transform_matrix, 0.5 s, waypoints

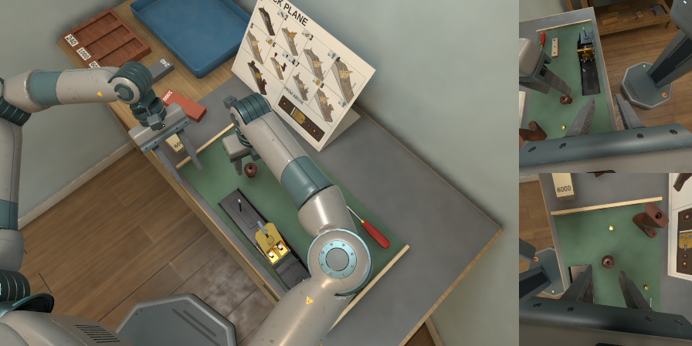R 650 34 115, 0 3 -100, 88 -48 -1, 64. L 524 141 165, -15 -51 -85, -96 28 0, 50. Base. Camera 324 -221 1012, 32 23 -92, 57 -82 0
right matrix: 0.482 0.876 0.003 0.650 0.876 -0.482 0.031 0.034 0.029 -0.012 -1.000 0.115; gripper: 0.064
left matrix: -0.240 -0.959 -0.151 0.524 -0.814 0.283 -0.508 0.141 0.529 0.001 -0.848 0.165; gripper: 0.050
base: 0.000 0.000 0.000

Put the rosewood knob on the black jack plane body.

right matrix: 0.500 0.866 0.005 0.661 0.866 -0.500 -0.001 0.047 0.001 0.005 -1.000 0.094
left matrix: -0.240 -0.959 -0.150 0.524 -0.815 0.283 -0.506 0.140 0.528 0.001 -0.849 0.165
